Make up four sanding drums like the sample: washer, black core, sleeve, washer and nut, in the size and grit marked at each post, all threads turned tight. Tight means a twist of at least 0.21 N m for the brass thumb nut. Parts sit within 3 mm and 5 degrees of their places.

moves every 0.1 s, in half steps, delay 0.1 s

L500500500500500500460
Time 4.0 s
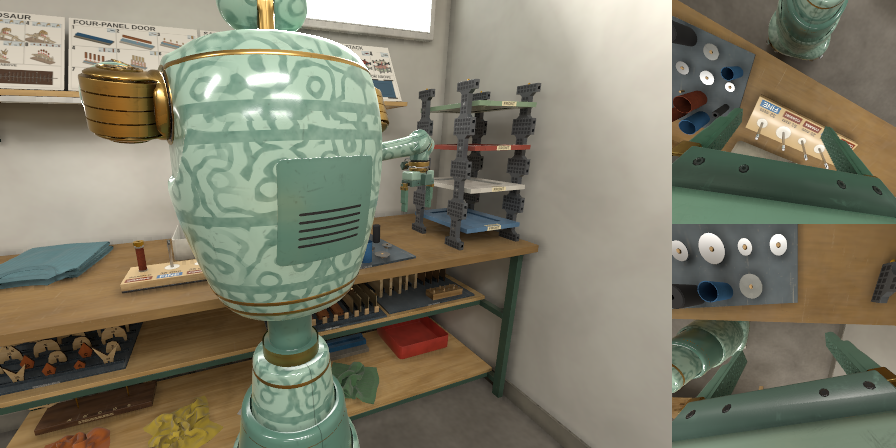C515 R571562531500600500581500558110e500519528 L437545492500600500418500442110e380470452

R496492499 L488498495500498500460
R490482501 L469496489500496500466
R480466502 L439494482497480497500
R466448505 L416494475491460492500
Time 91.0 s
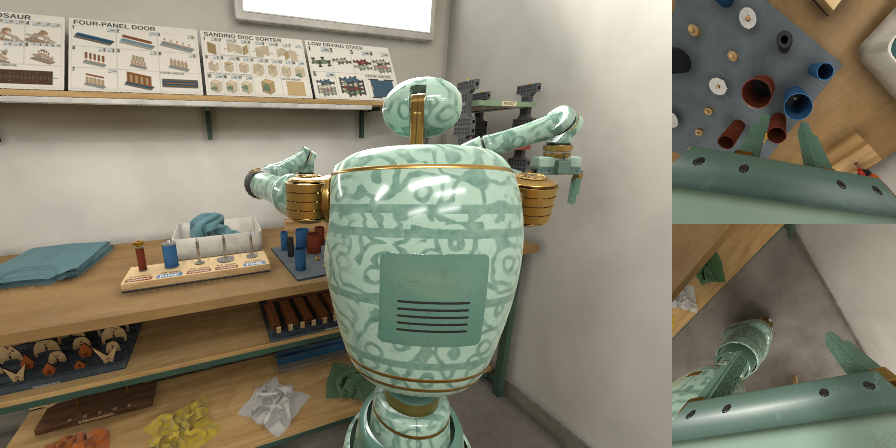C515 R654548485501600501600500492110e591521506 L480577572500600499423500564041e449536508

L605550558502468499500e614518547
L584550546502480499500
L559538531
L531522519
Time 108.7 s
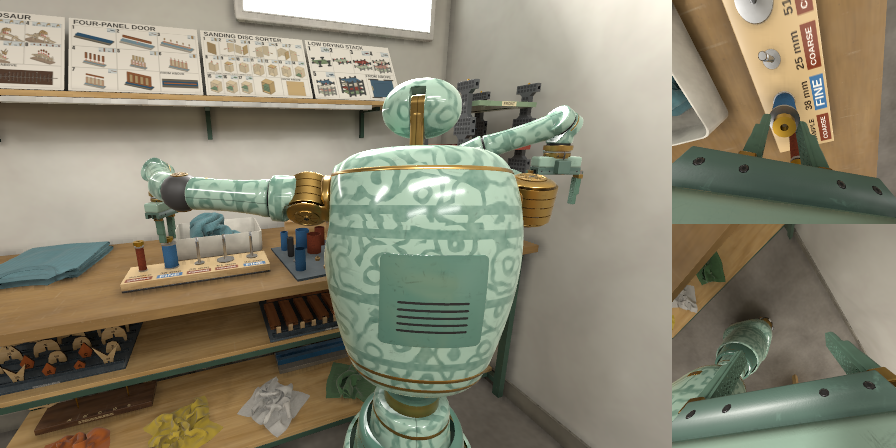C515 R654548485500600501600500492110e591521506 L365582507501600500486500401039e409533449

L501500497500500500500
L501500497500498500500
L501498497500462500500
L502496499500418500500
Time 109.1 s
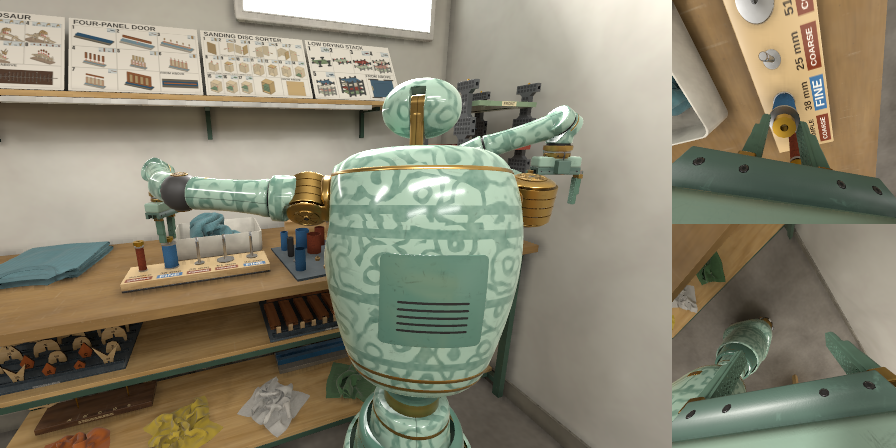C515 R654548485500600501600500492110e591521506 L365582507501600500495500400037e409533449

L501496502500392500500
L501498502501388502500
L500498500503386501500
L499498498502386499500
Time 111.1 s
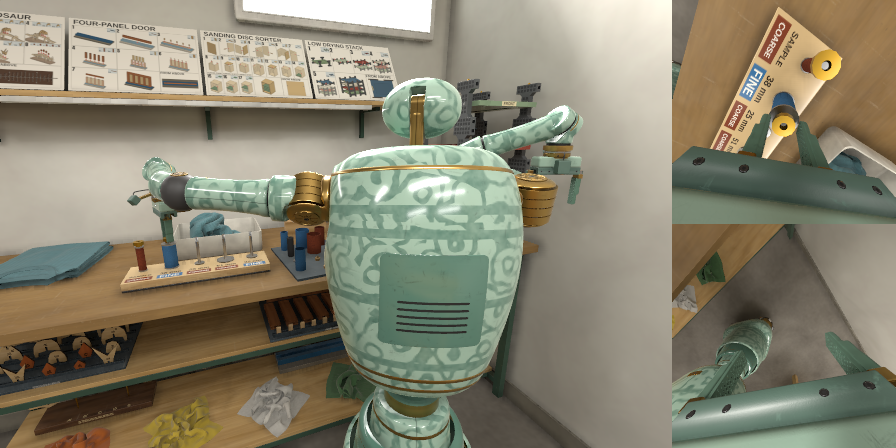C515 R654549485500600501600500492110e591521506 L365582507499600499422500562037e409532449

L502500499502386499500
L502500499500386500500
L499498498500386500500
L499498498502386499500
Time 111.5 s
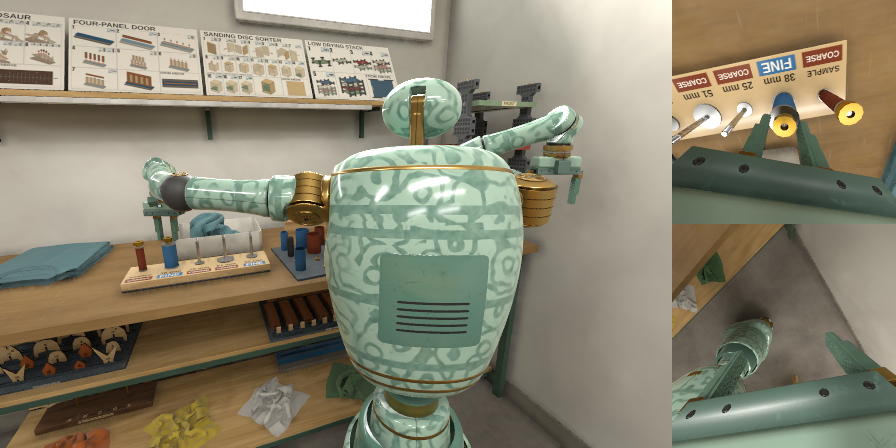C515 R654549485500600501600500492110e591521506 L366582507500600499401500485037e409533449

L502500499502386499500
L502500499500390500485
L500498500500424500500
L500498500500466500500
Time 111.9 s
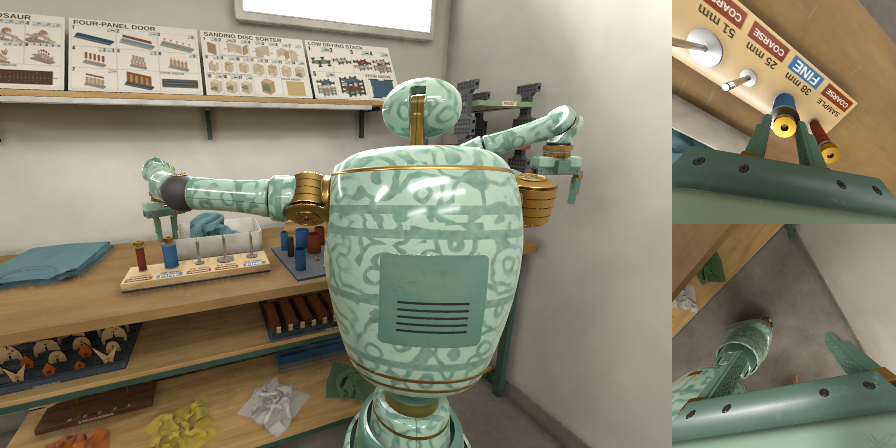C515 R654548485501600501600500492110e591521506 L365582507501600499436500423030e409533449

hold
L502498499500504500500
L502498499500538500500
L502498499500582500490
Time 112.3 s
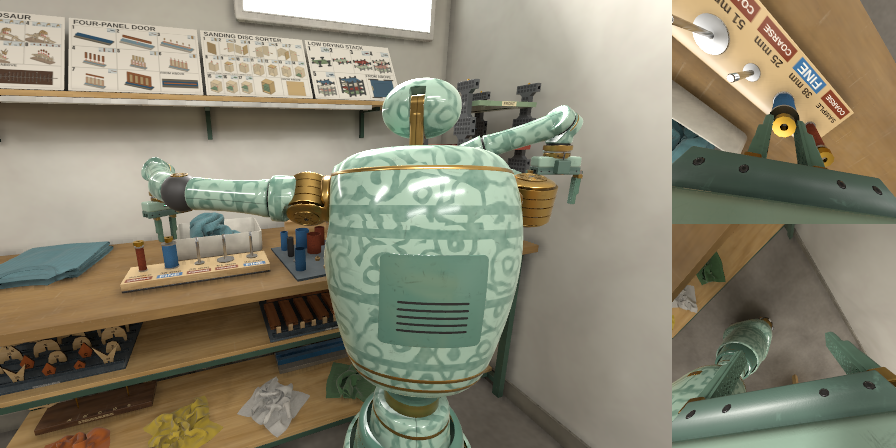C515 R654548485501600501600500492110e591521506 L365582507500600499431500427029e409533449

L502498499500608500500
L502498499500614500500
L502498499500614500500
Re499500498 L502498499500612500500e501506502
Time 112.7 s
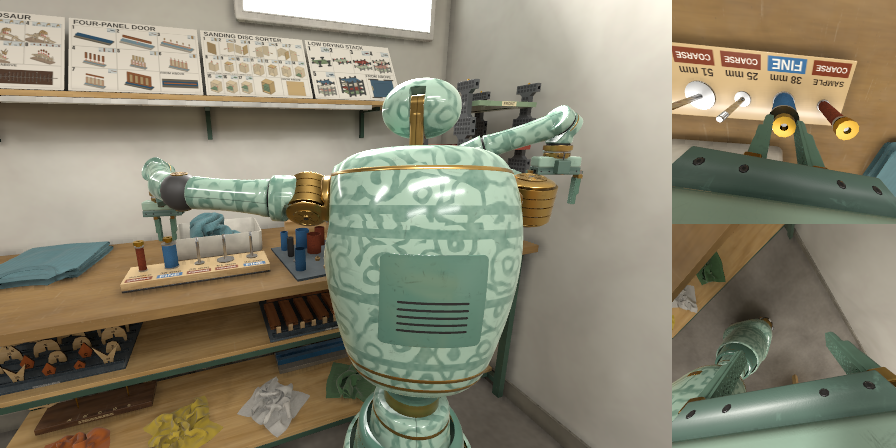C515 R654548485501600501600500492110e591521506 L365582507500600500400500498029e409532449

L500498500500614500500
L500498500500614500500
L500498500498614501500
L500498500498614501500
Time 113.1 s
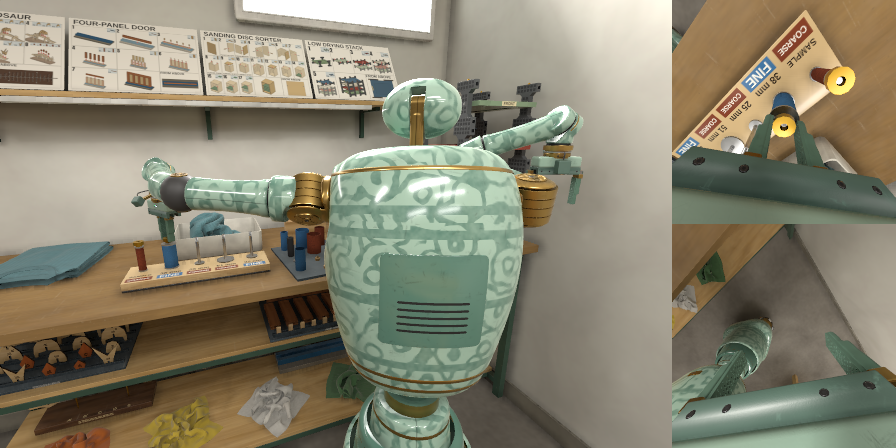C515 R654548485500600501600500492110e591521506 L366582507500600500431500572029e409533449

L500498500500614500500
L500498500500614500500
L500498500500614500500
L500498500500614500500
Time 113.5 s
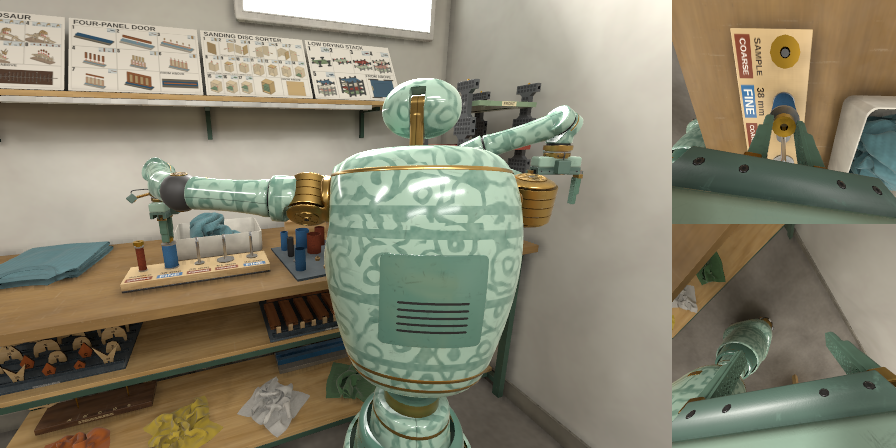C515 R654548485500600501600500492110e591521506 L366582507500600500506500600029e409532448

L500498500498614501500
L500498500500614500500
L501498502500614500500
L501498502500614500500
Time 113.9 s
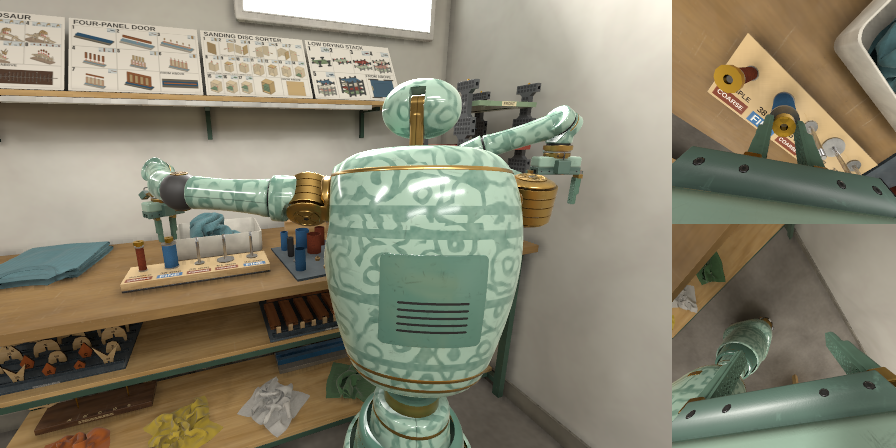C515 R654548485500600501600500492110e591521506 L366582507500600500578500563029e409532448

L501498502500614500500
L501498502500614500500
L501498502500614500500
L501498502500614500500e497504499
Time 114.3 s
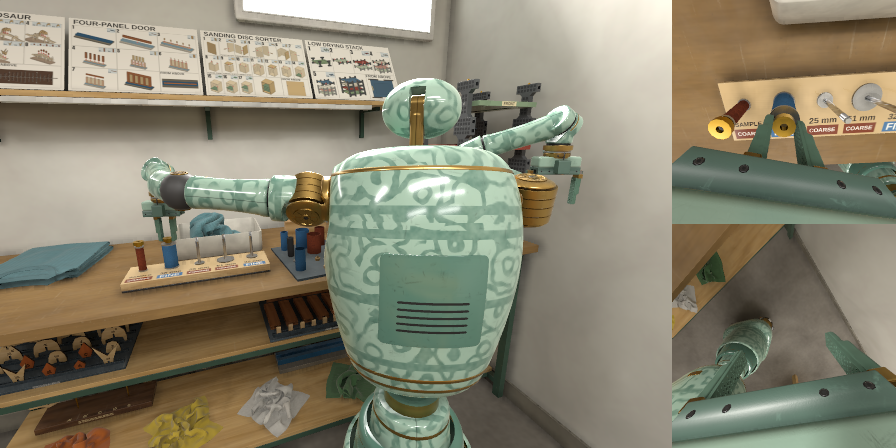C515 R654548485501600501600500492110e591521506 L365582507500600500599499486029e409532449

L501498502500614500500
L501498502500614500500
L503498501500614500500
L503498501500614500500
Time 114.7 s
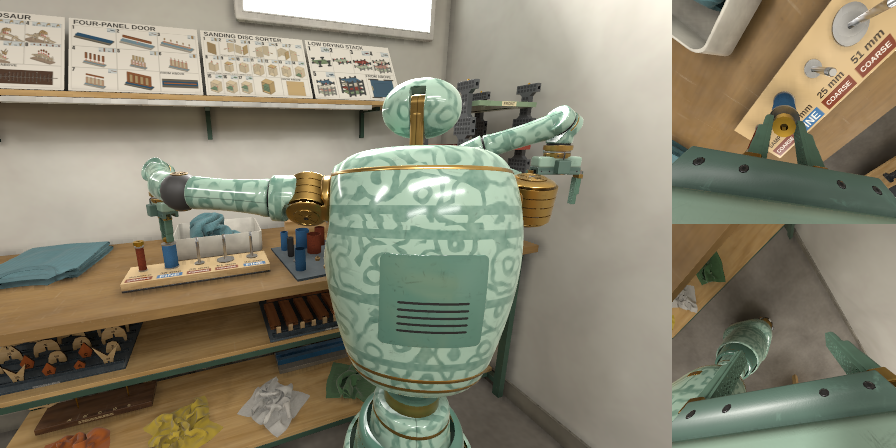C515 R654548485500600501600500492110e591521506 L365582507500600500557500418029e409532449

L503498501499614498500
L503498501499610498500
L503498501500578500500
L503498501500534500500
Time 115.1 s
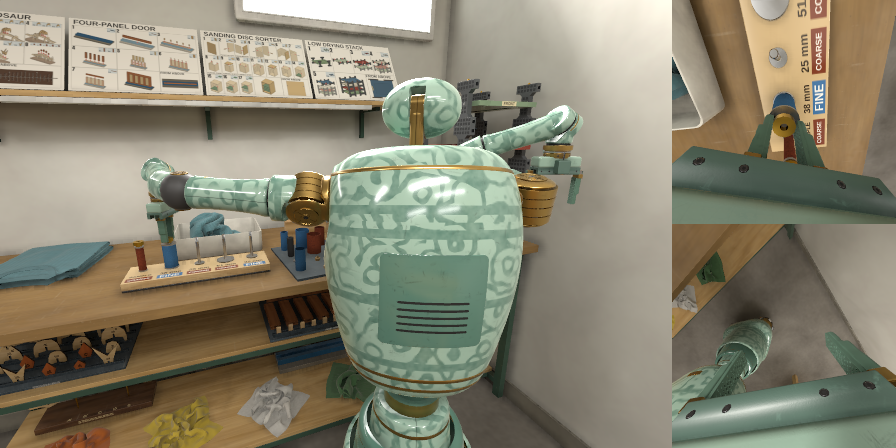C515 R654548485501600501600500492110e591521506 L365582507501600500488500401029e409532449

hold
L503498501500500500500
hold
L500498500
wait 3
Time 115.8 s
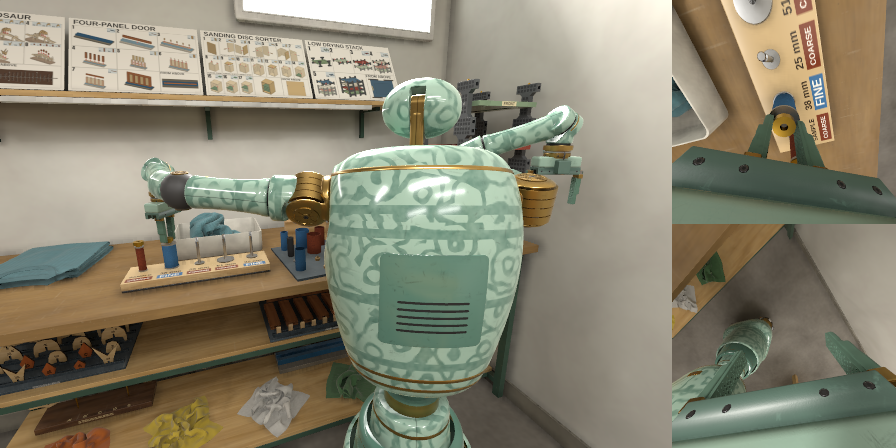C515 R654548485500600501600500492110e591521506 L365583507501600500485500401029e409532449

L502498499500500500510
L502498499500500500508
L500500500500498500500
L500500500500470500500
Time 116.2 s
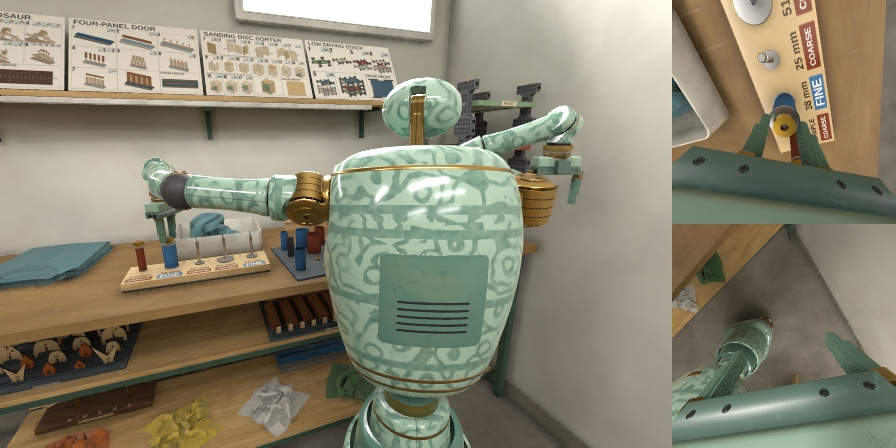C515 R654549485500600501600500492110e591521506 L366582507501600500485500401037e409532449

L501498502500426500500
L503496501500396500500
L503498501502388499500
L500498500503386501500
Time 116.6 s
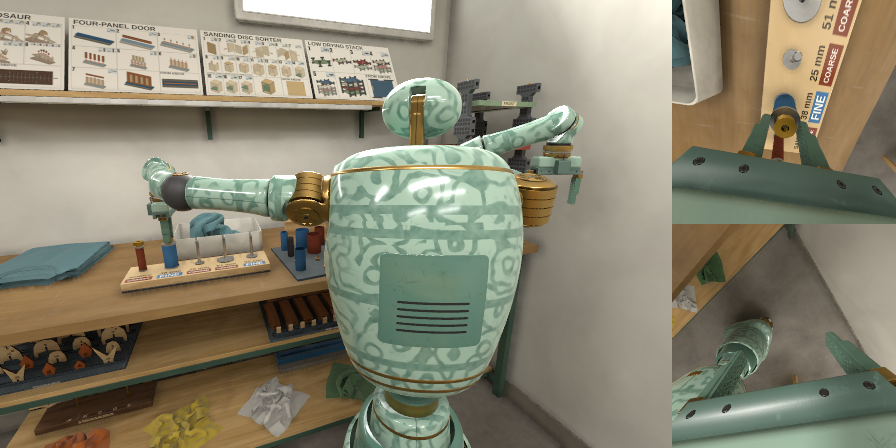C515 R654549485500600501600500492110e591521506 L366582507501600500547500412037e409532449

L499498498501386502500
L499498498500386500500
L500500500502386499500
L500500500502386499500
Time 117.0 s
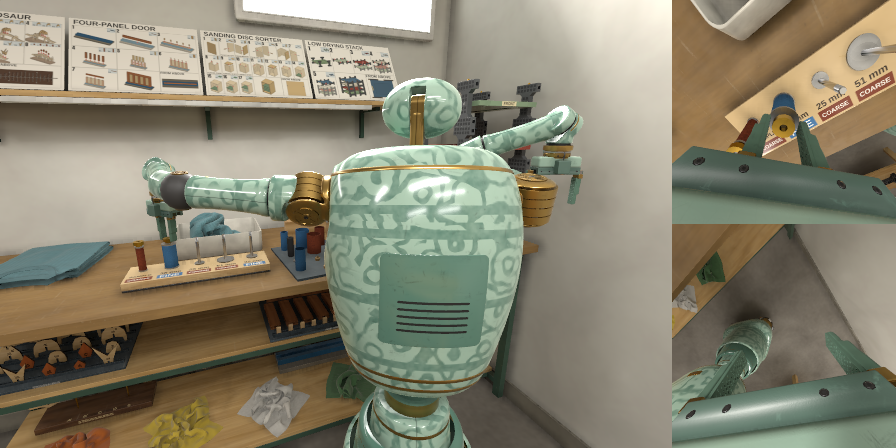C515 R654549485500600501600500492110e591521506 L366582507500600500597500475037e409532449

L499498498500386500500
L500498500500386500500
L500500500501386502500
L500500500501386502500
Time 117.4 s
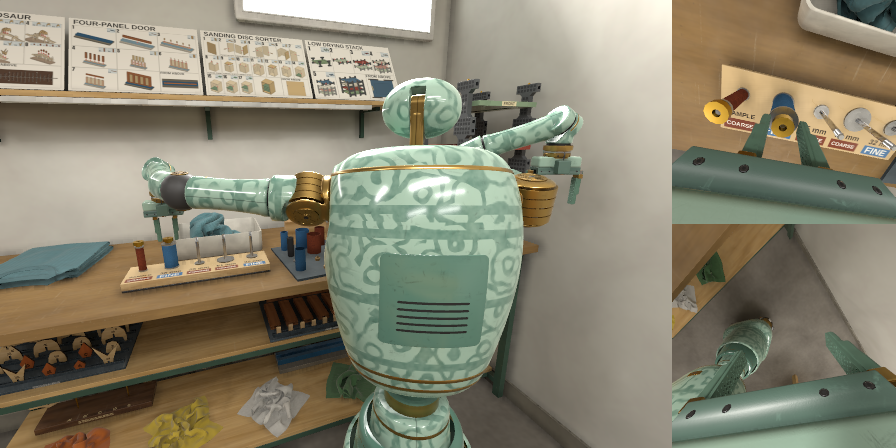C515 R654549485500600501600500492110e591521506 L366582507500600500584500554037e409532449

L499498498502386499500
L501498497502386499500
L499498498500386500500
L502500499500388500500
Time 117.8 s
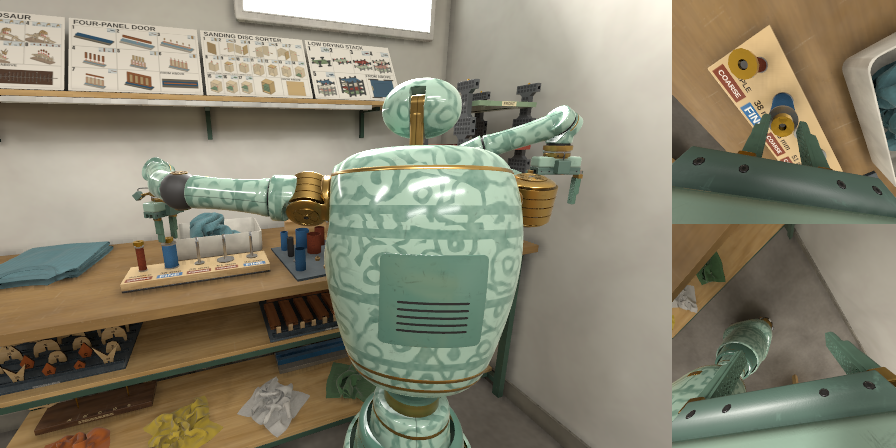C515 R654548485500600501600500492110e591521506 L366582507500600500518500598037e409532449

L502500499500388500500
L499498498501386502500
L499498498500386500500
L499500498502386499500
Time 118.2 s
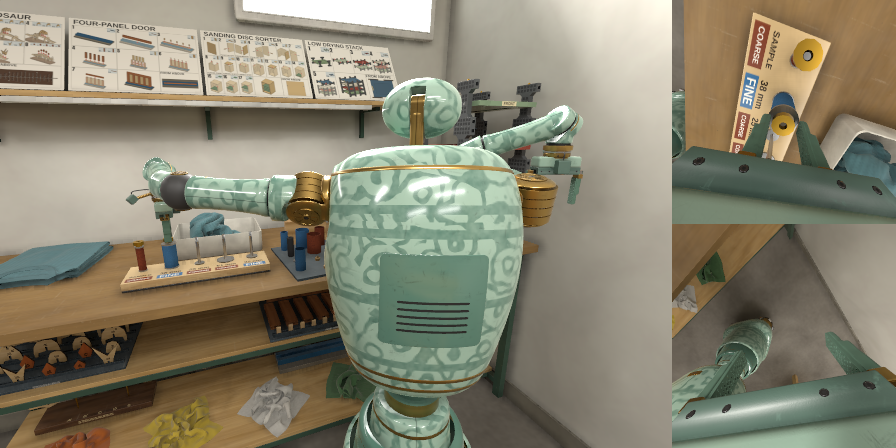C515 R654548485500600501600500492110e591521506 L366582507500600499440500580037e409532449

L502500499502386499500
L501498497500388500500
L501498497500388500500
L500500500500386500500
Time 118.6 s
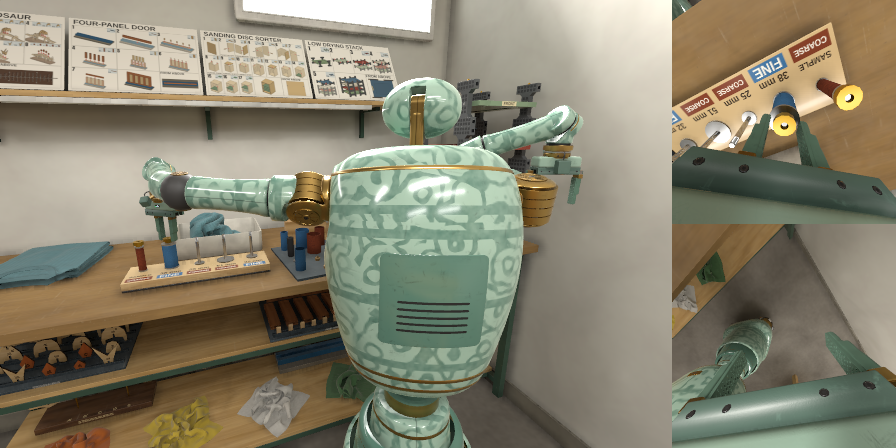C515 R654548485500600501600500492110e591521506 L366582507500600499401500511037e409532449

L500500500500386500500
L500500500500386500500
L502498499502388499485
L501498497502416499500
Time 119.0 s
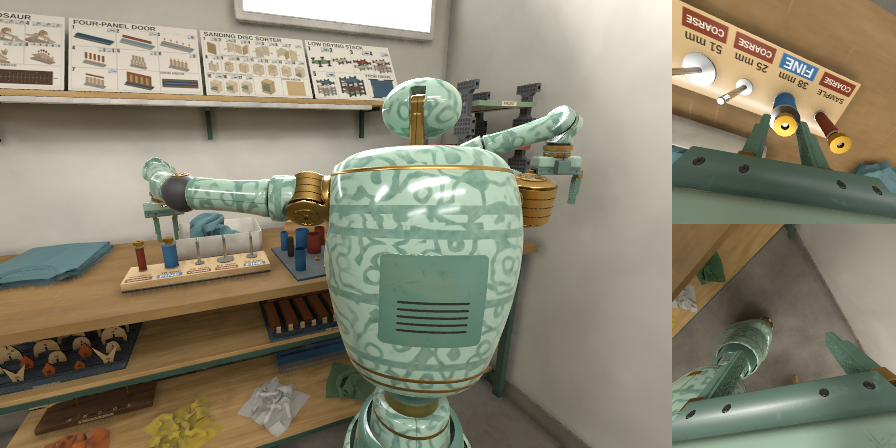C515 R654549485500600501600500492110e591521506 L365582507500600499425500434032e409533449

L502498499500458500500
hold
hold
L504498499502530499500
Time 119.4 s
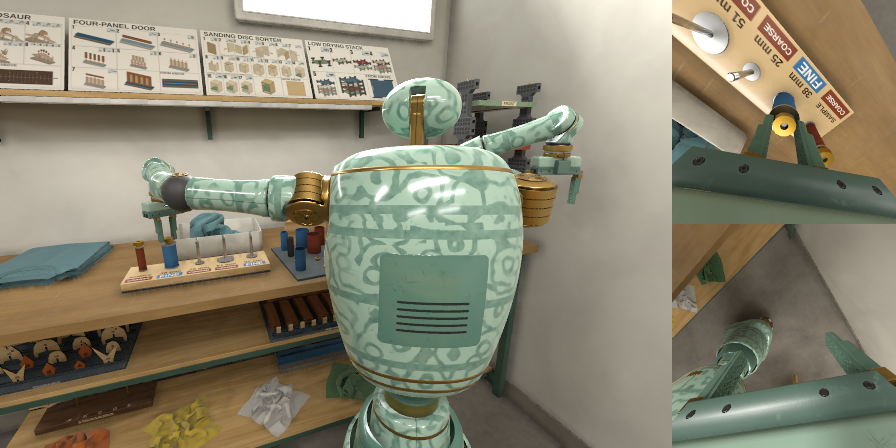C515 R654548485501600501600500492110e591521506 L365582507500600499438499421030e409533449

L504498499500576500490
L504498499499606498500
L504498499497616499500
L502498499500616500500
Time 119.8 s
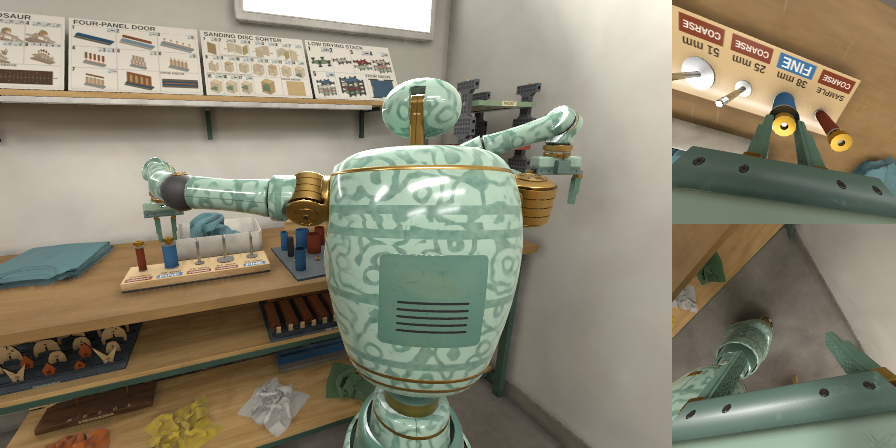C515 R654548485501600501600500492110e591521506 L365582507500600499403500474030e409532449

L502498499500616500500e497504499
L502498499500616500500
L502498499498614501500
L500498500498614501500
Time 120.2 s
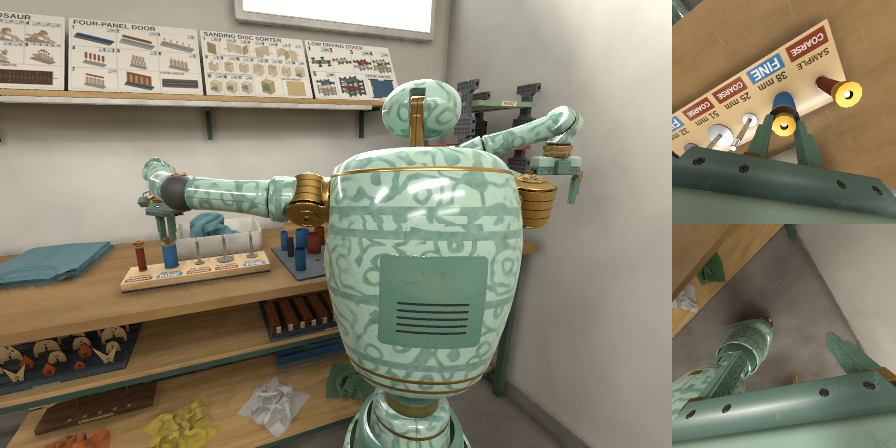C515 R654548485501600501600500492110e591521506 L366582507500600500416500554030e409532449

L500498500500614500500
L500498500500614500500
L500498500500614500500
L498498501500614500500
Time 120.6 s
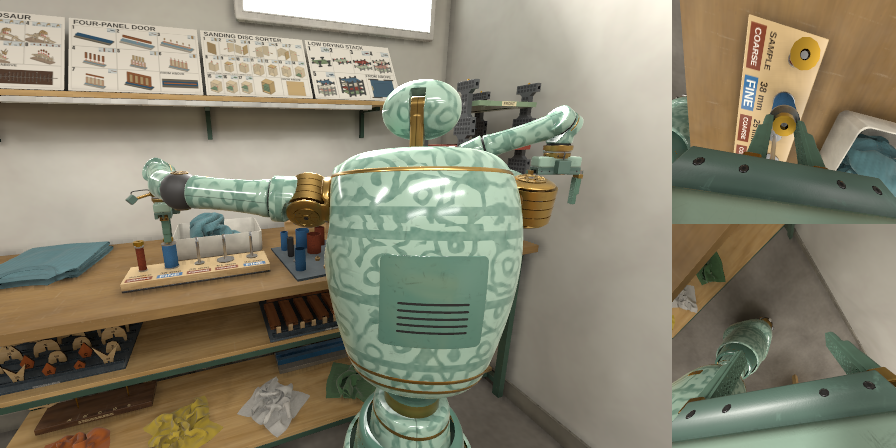C515 R654548485500600501600500492110e591521506 L366582507500600500483500598030e409532448

L499498503500614500500e498506501
L499498503501614502500
L499498503501614502500
L499498503500616500500
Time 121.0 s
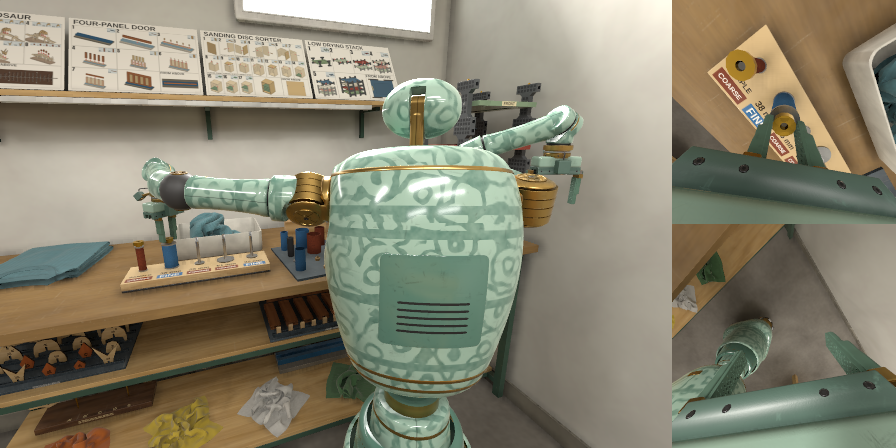C515 R654548485500600501600500492110e591521506 L366582507500600500560500580030e409532448

L499498504500616500500
L499498504501614502500
L499498504503614501500
L501498504500614500500
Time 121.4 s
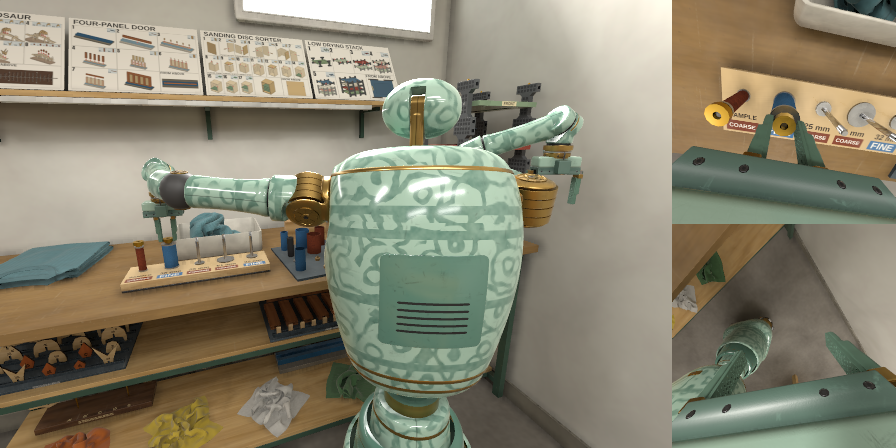C515 R654548485500600501600500492110e591521506 L365583506500600500600500509030e409531448

L501498504500614500500
L502498506500614500500e499506503
L502498506501614497500
L504498505501616497500
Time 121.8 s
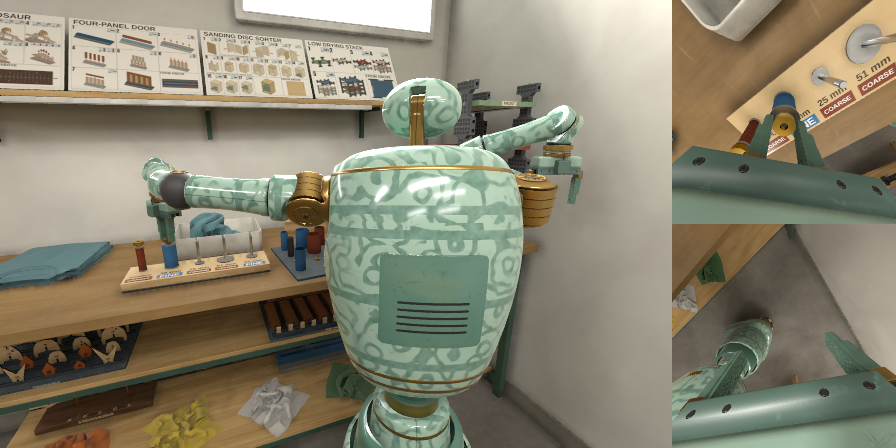C515 R654548485501600501600500492110e591521506 L365583506500600499575499434030e409532449

L503498503502616499500
L503498503500614500500
L503498503499614498500
L503498503499586498500
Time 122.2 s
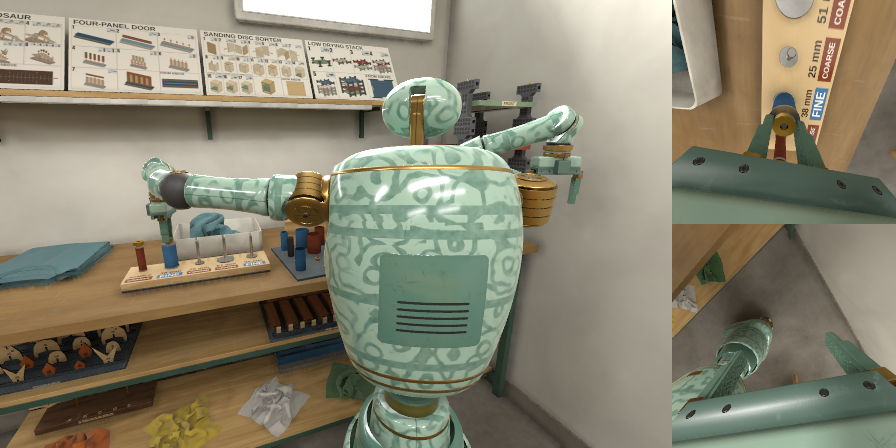C515 R654548485501600501600500492110e591521506 L365583507501600500501500400030e409531449

L503498503500542500500
hold
hold
L500498500500500500500
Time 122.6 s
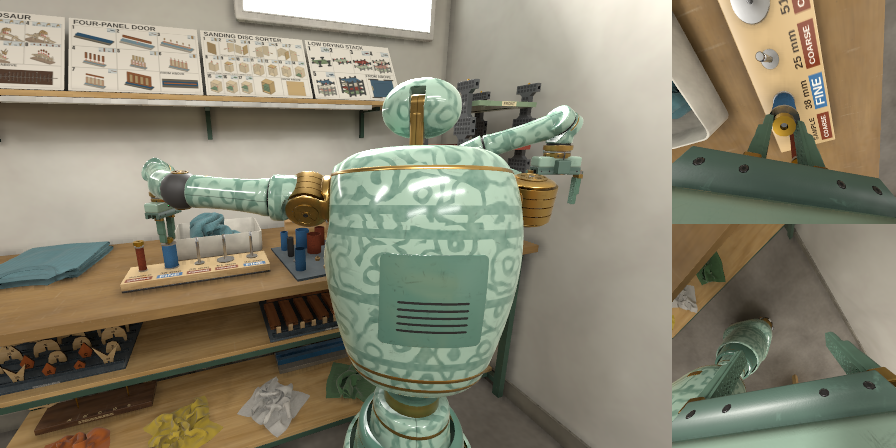C515 R654548485501600501600500492110e591521506 L365583507500600499483499402030e409531449

hold
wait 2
L501498502500498500510
L501500502500498500508
hold
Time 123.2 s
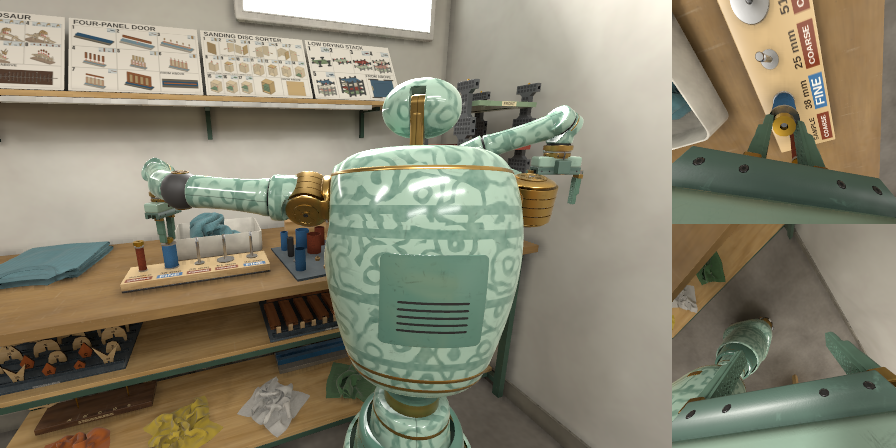C515 R654548485500600501600500492110e591521506 L365583507501600499482500402040e409532450

L499498498
L501498497500494500500
L502498499502458499500
L503498503502416499500
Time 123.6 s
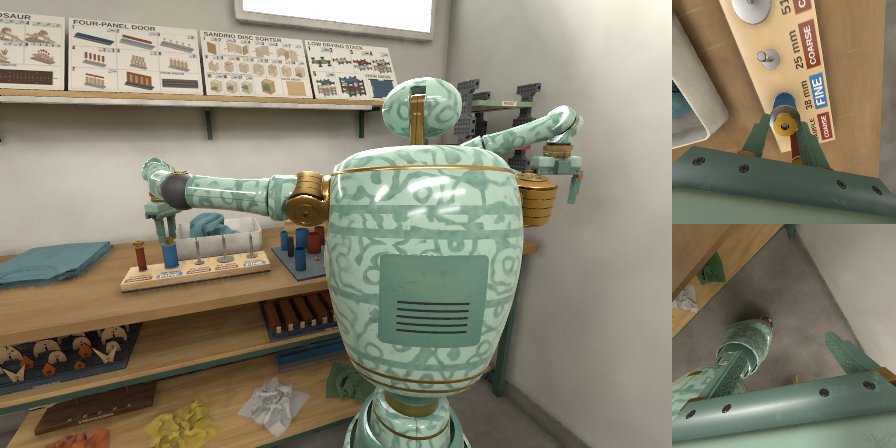C515 R654548485500600501600500492110e591521506 L365583507501600499487499401038e409532449

L503496503502392499500
L503498501500386500500
L500498500500386500500
L500500500500386500500
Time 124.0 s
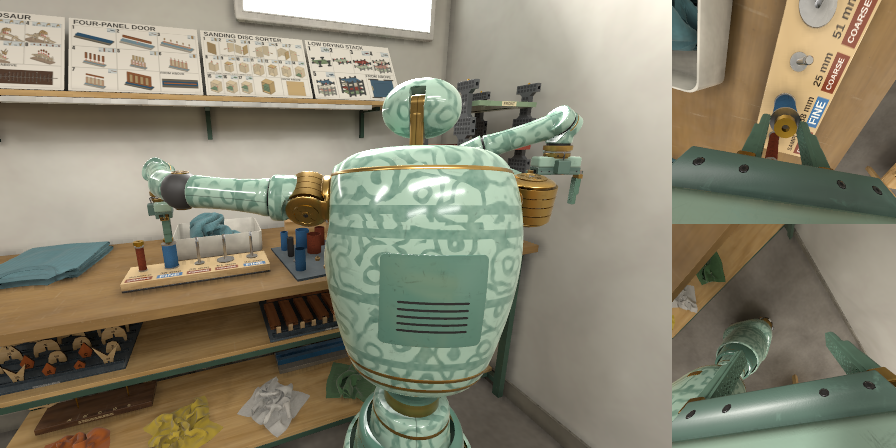C515 R654548485500600501600500492110e591521506 L366582507501600500559499420038e409532449

L499500498501386502500
L499500498501386502500
L499498498503386501500
L500498500502386499500
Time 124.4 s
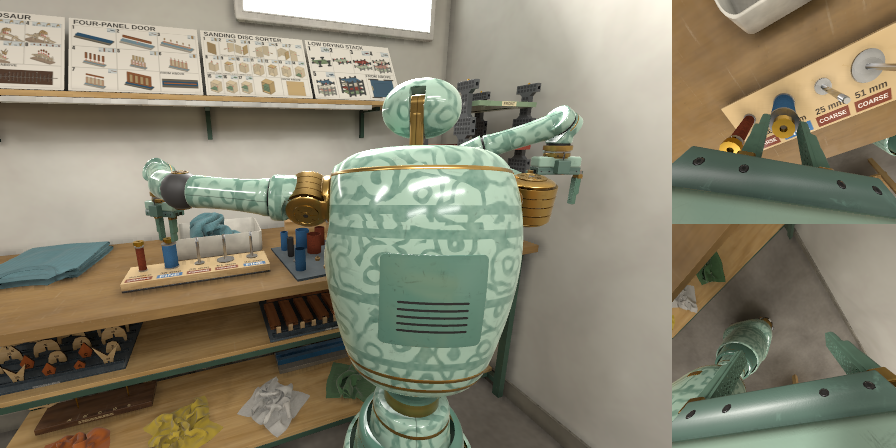C515 R654548485500600501600500492110e591521506 L366583507500600500599500489038e409531449

L500498500502386499500
L500500500500386500500
L499500498500388500500
L502498499500388500500
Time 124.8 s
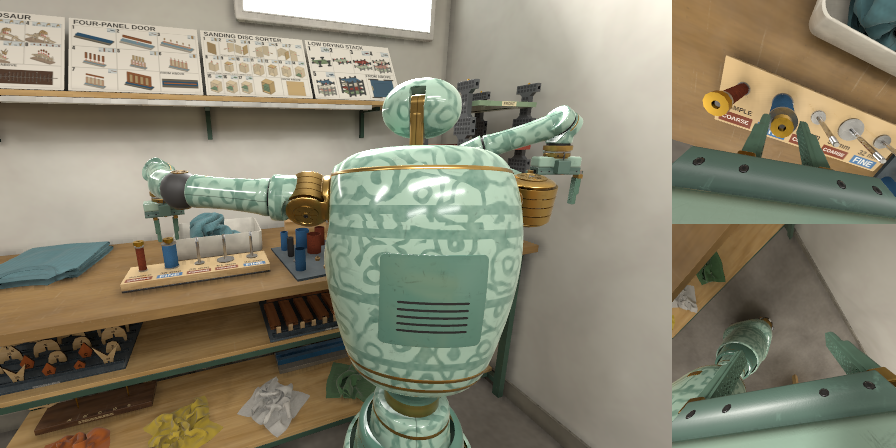C515 R654548485500600501600500492110e591521506 L366583507500600500575500566038e409532449

L501498497501386502500
L502498499501386502500
L499498498502386499500
L500500500502386499500
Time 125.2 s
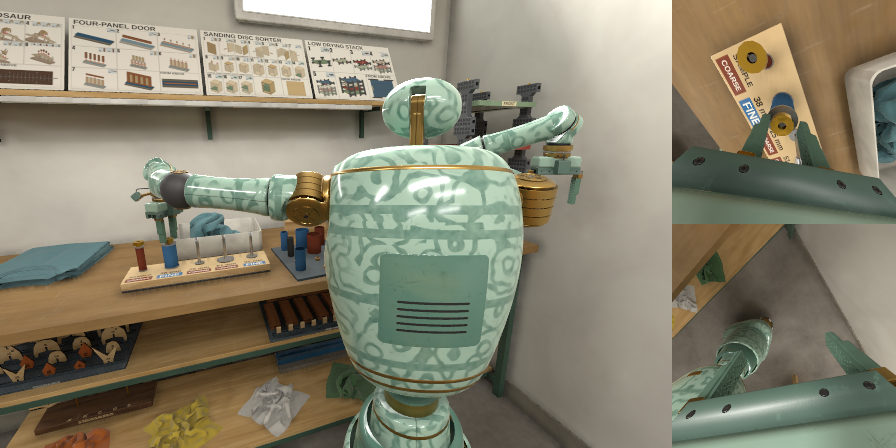C515 R654548485500600501600500492110e591521506 L366582507499600500504500600038e409531449

L499500498500386500500
L501500497500386500500
L501500497500386500500
L499498498500386500500
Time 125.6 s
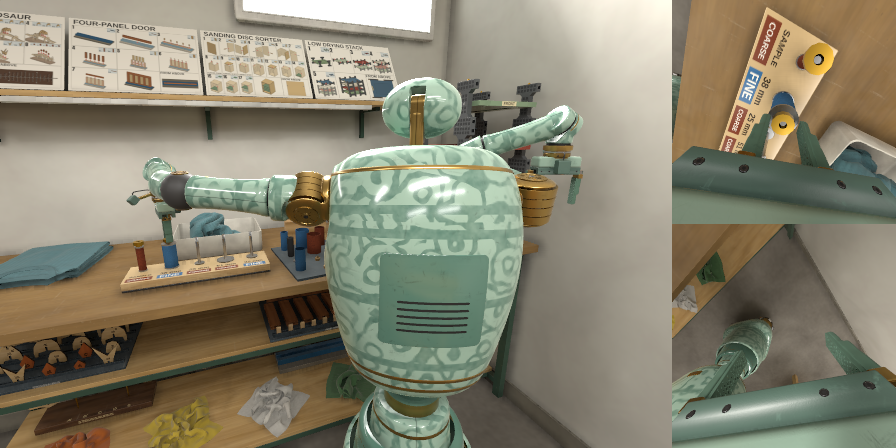C515 R654549485500600501600500492110e591521506 L366583507500600500429500570038e409532449

L500498500502388499500
L500500500502386499500
L501500497500386500500
L502498499500386500500
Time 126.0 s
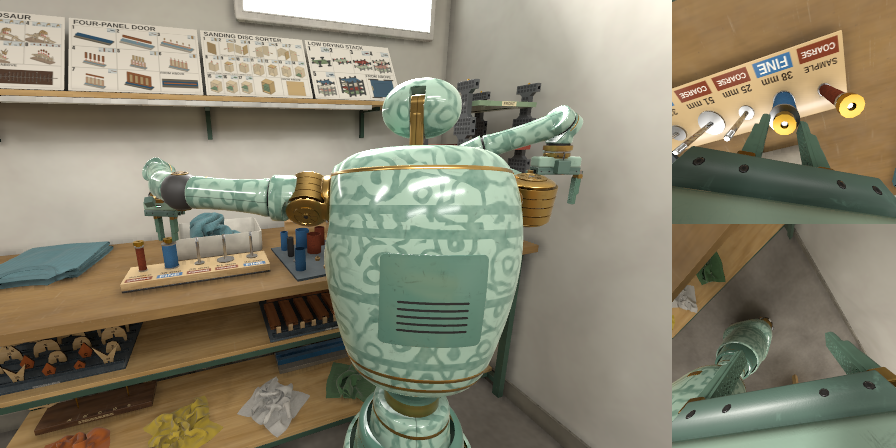C515 R654548485500600501600500492110e591521506 L366583507500600500400500496038e409532449

L502498499500388500500
L500500500500392500462
L499500498500428500500
L504500501502470499500
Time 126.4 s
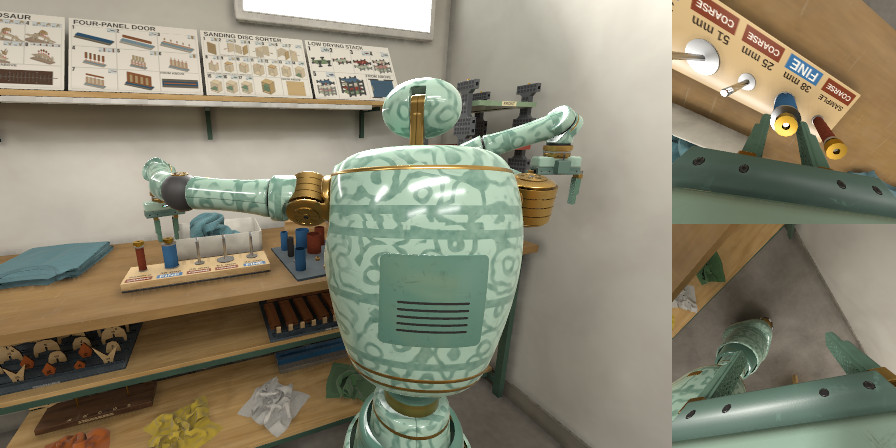C515 R654548485501600501600500492110e591521506 L365582507500600499432500427030e409533450

hold
L504500501500506500500
L504500501499544498500
L504500501499586498500
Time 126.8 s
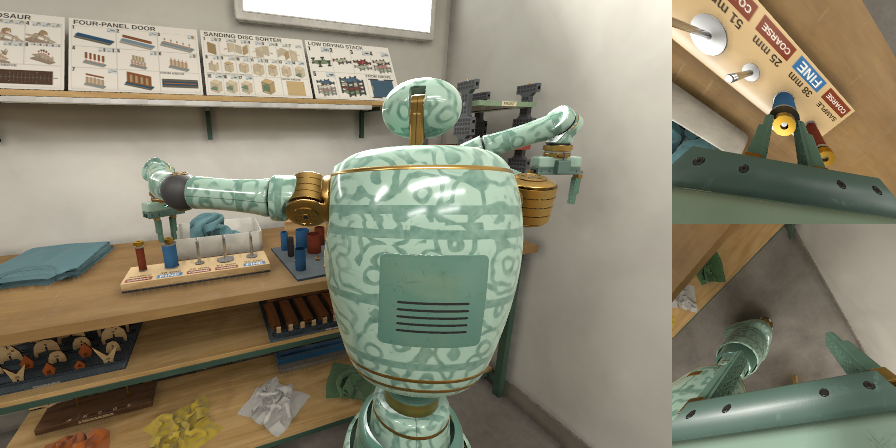C515 R654548485501600501600500492110e591521506 L365582507500600499433499425030e409532449

L503500501499612498500
L503500501499618498500
L503500501499618498500e498504501
L503500501500618500500
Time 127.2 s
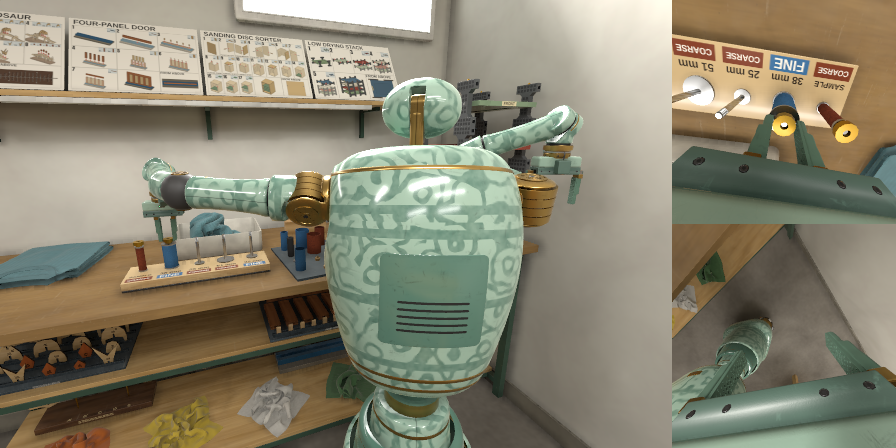C515 R654548485500600501600500492110e591521506 L365583507500600499400500493030e409532449

L503500501500618500500
L503500501500618500500
L501498502500618500500
L500498500500616500500
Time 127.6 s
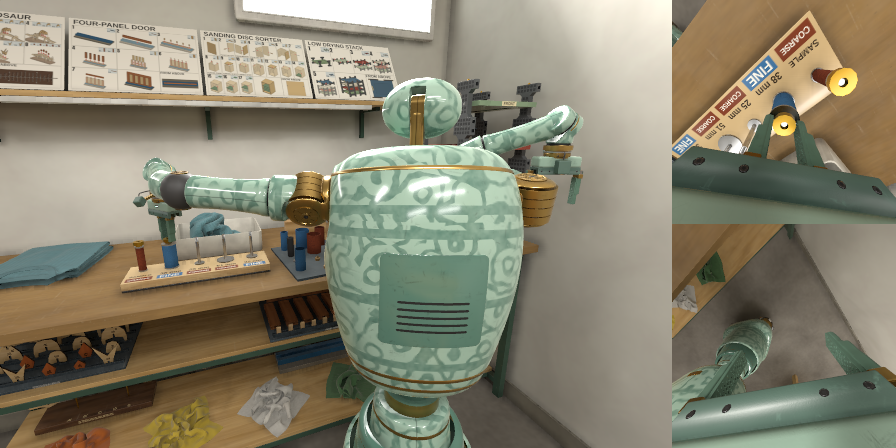C515 R654548485500600501600500492110e591521506 L366583507500600500429500570029e409531449

L498498501500616500500e498506501
L499498503500616500500
L497498503500616500500
L497498503501616502500
